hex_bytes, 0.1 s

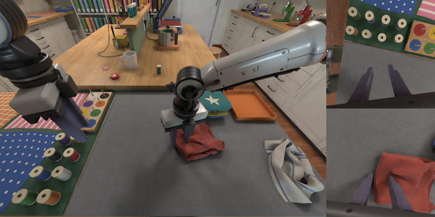R 62 416 234, 1 100 0, 96 -1 29, 40. L -227 286 193, 0 100 0, -36 0 93, 41. Base. Head 0 46. Camera 1257, 0 72 70, 100 0 0

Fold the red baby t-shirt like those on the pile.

7FD813800800800800C12800800800800800800AEB800800800800800
